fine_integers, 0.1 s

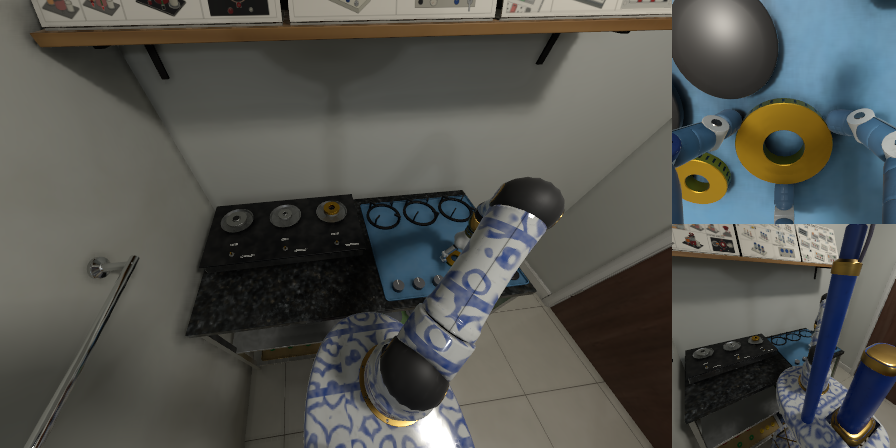R 414 -378 19, 0 -1 -100, 84 55 0, 75, tips 0 -46 146, 40 23 146, -39 23 146. Base. Camera 17 141 761, 64 -9 -76, -13 -99 0
41396,-37846,1890,14934,27607,-107,7550,0,-4591,14625,3953,2298,14629,-3940,2299,14648,0,0,0

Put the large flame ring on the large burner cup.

41403,-37852,1864,14935,27605,-106,6004,0,-4491,14625,3753,2198,14629,-3740,2199,14648,-1,-7,0
